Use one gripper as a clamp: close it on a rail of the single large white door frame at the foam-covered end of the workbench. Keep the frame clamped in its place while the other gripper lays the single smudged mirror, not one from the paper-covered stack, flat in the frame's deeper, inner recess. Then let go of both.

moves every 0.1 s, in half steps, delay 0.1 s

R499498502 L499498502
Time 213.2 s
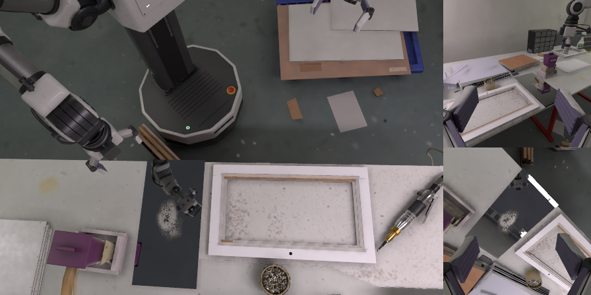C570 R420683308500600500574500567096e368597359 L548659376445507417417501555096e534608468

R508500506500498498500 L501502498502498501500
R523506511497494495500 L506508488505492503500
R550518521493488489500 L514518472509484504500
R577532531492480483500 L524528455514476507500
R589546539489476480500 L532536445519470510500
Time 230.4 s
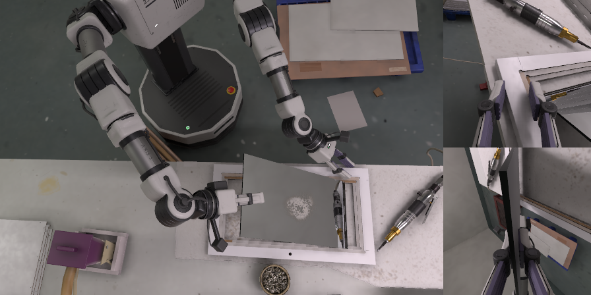C570 R501700282576562518436577505003e419653339 L570755313571552452460474412032e505701410

hold
R500496502
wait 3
R503496503
hold
hold
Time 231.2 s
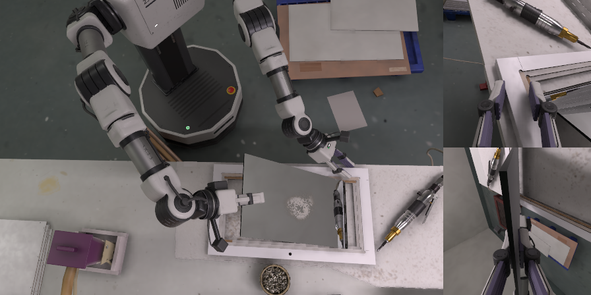C570 R501700283576562519436577505003e419654339 L570755313571552452460474412032e505702410

hold
R504496501
R511496502
R521496501
R527498500499500496500
R529498499
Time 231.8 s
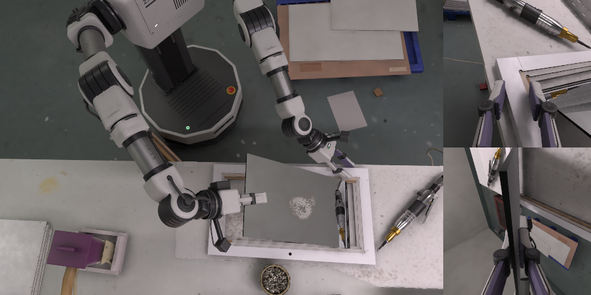C570 R504700282576562519436577505003e422657339 L570755313571552452460474412032e505701410

R527498502499498496500
R521498501
R515500503500500500510
R509500504
hold
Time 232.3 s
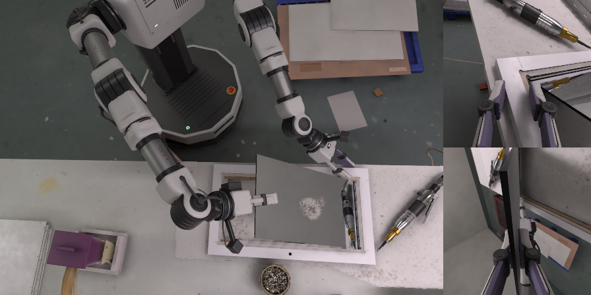C570 R509700282576563519436576504009e426663338 L570755313571552452460474412032e505701410

hold
R500500502500500500500 L497512507
R497498503499500504500
R490496502500500508500
R482492502500500510500
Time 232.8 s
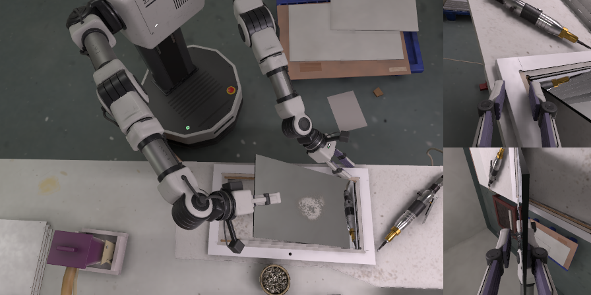C570 R509700282574564519434575504017e426664338 L570755313571552452460473412032e505702410

R476488504501502512500 L500512508
R477486505501500512500
R479486507500500510503
R481492507
R483498506501500506505
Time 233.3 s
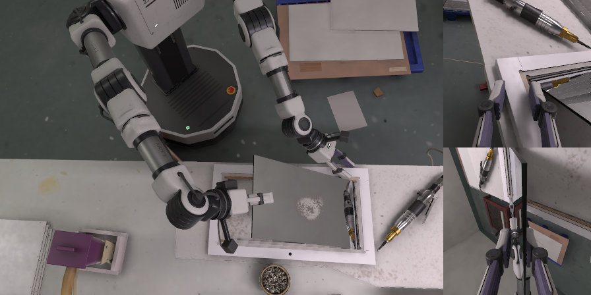C570 R504697282568571519428569505020e424660339 L570755313571552452460474412032e505702410

R487516505
R489540505499500504505
R479556505499500504500 L497512507
R466566506501500504504
R460578505501500506500
